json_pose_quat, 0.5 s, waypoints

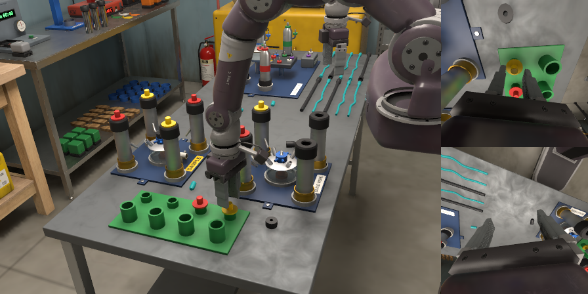R 287 -375 231, 0 0 -100, -49 87 0, 92. L 436 162 69, 0 1 -100, 24 97 1, 37. Base. Camera 99 947 681, 36 -80 -48, -92 -38 -6
{"right": {"position": [0.287, -0.375, 0.231], "rotation": [0.000, 0.255, -0.967, 0.001], "gripper": 0.092}, "left": {"position": [0.436, 0.162, 0.069], "rotation": [0.001, -0.120, -0.993, -0.003], "gripper": 0.037}, "base": [0.000, 0.000, 0.000]}

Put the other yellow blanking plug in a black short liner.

{"left": {"position": [0.436, 0.162, 0.044], "rotation": [0.000, -0.120, -0.993, 0.001], "gripper": 0.008}}
